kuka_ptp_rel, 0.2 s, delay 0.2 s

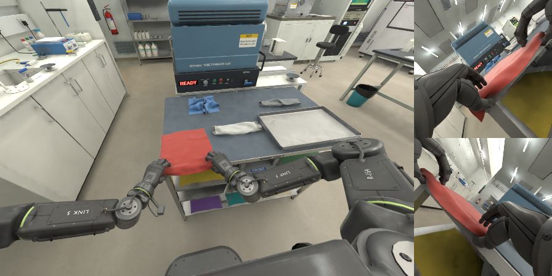R joints 70 53 -118 129 -39 -61 110, 454 -92 3, 58 27 -77, 69 32 64, 31, tips 13 18 104, 18 61 105, 4 62 105, -11 61 103, -23 62 92. L joints 70 53 -118 129 -38 -60 109, 455 90 3, 58 -27 -77, -69 33 -64, 32, tips 13 -17 104, 18 -61 105, 3 -62 105, -11 -61 103, -23 -62 92. Torso joints 613. Base. Camera 132 -15 505, 68 -13 -72, -19 -98 0

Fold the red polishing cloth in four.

R: PTP_REL {A1 0.05, A2 0.14, A3 -0.02, A4 0.32, A5 0.07, A6 -0.11, A7 -0.17}
R: GRIP(22.4)
R: SET_index({index_x 0.0, index_y -0.9, index_z 0.0})
R: SET_middle({middle_x 0.0, middle_y -1.0, middle_z 0.0})
R: SET_ring({ring_x 0.0, ring_y -1.0, ring_z 0.0})
R: SET_little({little_x 0.0, little_y -1.5, little_z 0.0})
L: PTP_REL {A1 -0.03, A2 0.13, A3 -0.01, A4 0.30, A5 0.00, A6 -0.13, A7 -0.16}
L: GRIP(23.7)
L: SET_thumb({thumb_x 0.0, thumb_y -1.0, thumb_z 0.0})
L: SET_middle({middle_x 1.0, middle_y -3.3, middle_z 0.0})
L: SET_ring({ring_x 0.0, ring_y 2.0, ring_z 0.0})
L: SET_little({little_x 0.0, little_y 1.5, little_z 0.0})
